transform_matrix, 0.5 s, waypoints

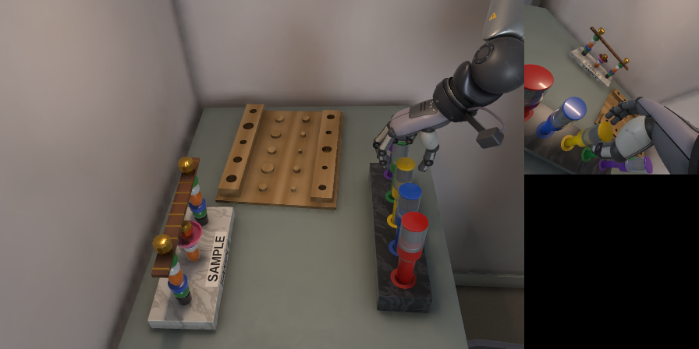R 404 -73 186, 1 0 -100, 99 -12 1, 41, tips 12 12 104, 20 66 105, 5 66 105, -9 34 54. Base. Camera 475 486 687, 21 -70 -68, -98 -19 -10
matrix: 0.125 0.992 0.008 0.404 0.992 -0.125 -0.003 -0.073 -0.002 0.008 -1.000 0.186; gripper: 0.041; thumb: 0.012 0.012 0.104; index: 0.020 0.066 0.105; middle: 0.005 0.066 0.105; ring: -0.009 0.034 0.054
base: 0.000 0.000 0.000

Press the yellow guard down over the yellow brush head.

matrix: 0.231 0.973 0.008 0.470 0.973 -0.231 -0.001 -0.101 0.001 0.008 -1.000 0.236; gripper: 0.050; thumb: 0.012 0.008 0.104; index: 0.020 0.070 0.105; middle: 0.005 0.070 0.105; ring: -0.009 0.034 0.055
